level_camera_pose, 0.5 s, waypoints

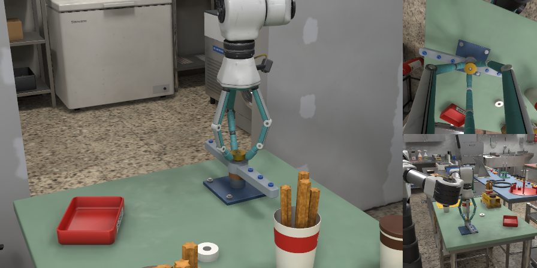R 68 440 1044, 0 100 1, 22 1 -98, 25, tips 0 -18 199, 18 10 199, -17 8 199. Base. Camera 522, 0 36 93, 100 1 0
R517610511500600501522501402025t500500500i500500500m500500500 B500500500

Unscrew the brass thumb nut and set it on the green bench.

R518610511500600501600500496010t500511497i486489495m515499496
